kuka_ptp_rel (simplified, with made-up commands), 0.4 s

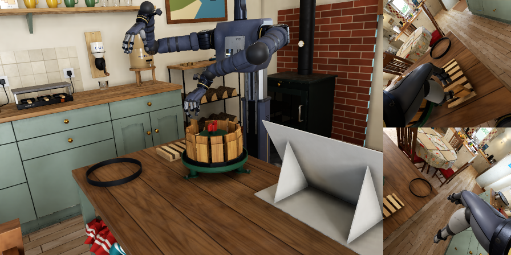R joints 80 56 -42 108 -111 102 -142, 531 -303 495, 0 0 -100, 100 0 0, 96, tips 15 -12 123, 21 106 124, 4 106 125, -13 107 122, -28 104 102. L joints 82 13 -110 112 35 -75 98, 439 -53 165, 0 0 -100, -96 28 0, 21, tips 15 -29 125, 23 -65 125, 6 -65 125, -9 -40 66, -21 -39 59. Torso joints 790. Base. Camera 1549 895 560, -72 -63 -30, -64 77 -7

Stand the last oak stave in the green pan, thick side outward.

L: PTP_REL {A1 -0.51, A2 -0.16, A3 -0.24, A4 -0.39, A5 -0.55, A6 0.16, A7 0.12}
L: GRIP(20.6)
